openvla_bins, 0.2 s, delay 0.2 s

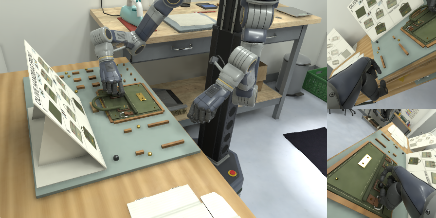R -194 -57 1198, -4 83 55, 41 52 -75, 7, tips 11 33 105, 25 66 108, 6 45 70, -10 41 62, -22 41 56. L 127 42 975, -4 83 55, 87 -24 43, 10, tips 18 -29 107, 17 -65 108, 7 -43 74, -10 -40 66, -21 -39 60. Base. Camera 640, 4 -84 -55

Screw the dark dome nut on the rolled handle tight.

128 128 128 128 128 128 0 133 134 126 124 122 125 128 128 128 128 128 128 128 128 128 128 128 128 128 128 128 28 128 128 128 128 128 128 128 128 128 128 128 128 128 128 128 128 128 128
